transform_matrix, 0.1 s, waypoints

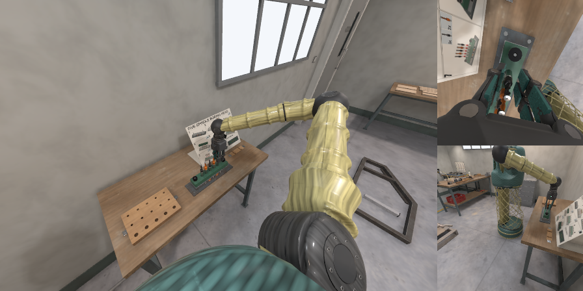R 613 -497 948, 0 1 -100, -100 -2 0, 28. Base. Camera 115 -57 1609, 57 -51 -64, -66 -75 0
matrix: 0.019 -1.000 -0.004 0.613 -1.000 -0.019 0.006 -0.497 -0.006 0.004 -1.000 0.948; gripper: 0.028
base: 0.000 0.000 0.000

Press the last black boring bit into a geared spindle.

matrix: 0.011 -1.000 -0.006 0.613 -1.000 -0.011 0.002 -0.497 -0.002 0.006 -1.000 0.992
base: 0.000 0.000 0.001
